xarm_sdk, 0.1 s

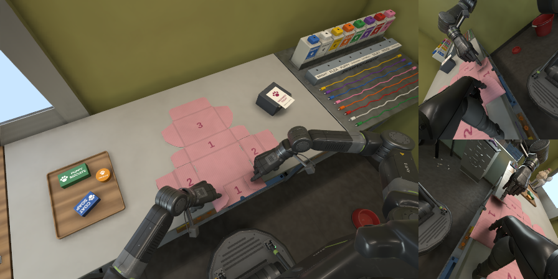R 369 -127 25, 0 -3 -100, 4 100 -3, 67, tips 15 -12 123, 15 96 126, 6 43 74, -10 40 66, -22 39 60. L 368 131 39, 0 -4 -100, -3 100 -4, 72, tips 15 12 123, 15 -105 124, 6 -44 75, -10 -40 66, -21 -39 60. Base. Camera 204 241 859, 42 -26 -87, -46 -89 4
right.set_servo_cartesian([368.5, -126.5, 24.8, -178.5, 0.0, 177.7])
right.set_gripper_position(593)
right.move_thumb(15.1, -12.2, 123.0)
right.move_index(15.4, 96.1, 126.1)
right.move_middle(6.2, 43.4, 74.3)
right.move_ring(-10.1, 39.8, 66.1)
right.move_little(-21.6, 39.0, 60.0)
left.set_servo_cartesian([368.3, 130.9, 38.5, -177.7, -0.1, -178.3])
left.set_gripper_position(635)
left.move_thumb(15.1, 12.3, 123.0)
left.move_index(15.4, -105.2, 123.8)
left.move_middle(6.2, -43.6, 74.5)
left.move_ring(-10.0, -40.1, 66.2)
left.move_little(-21.4, -39.2, 59.9)
base.move(0.0, 0.0, 0.0)

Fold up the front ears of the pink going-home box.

right.set_servo_cartesian([367.4, -128.7, 18.2, -177.1, -0.2, 177.7])
right.set_gripper_position(580)
right.move_thumb(14.9, -12.0, 123.1)
right.move_index(16.3, 93.2, 127.1)
right.move_middle(6.1, 43.7, 74.4)
right.move_ring(-10.1, 39.9, 66.1)
right.move_little(-21.1, 38.5, 60.5)
left.set_servo_cartesian([369.1, 121.5, 25.3, -182.0, -0.1, -178.0])
left.set_gripper_position(639)
left.move_thumb(15.1, 12.0, 123.1)
left.move_index(15.4, -109.8, 121.9)
left.move_middle(6.2, -43.6, 74.4)
left.move_ring(-10.1, -40.4, 66.0)
left.move_little(-20.6, -39.4, 59.4)
base.move(-0.1, 0.2, 0.0)
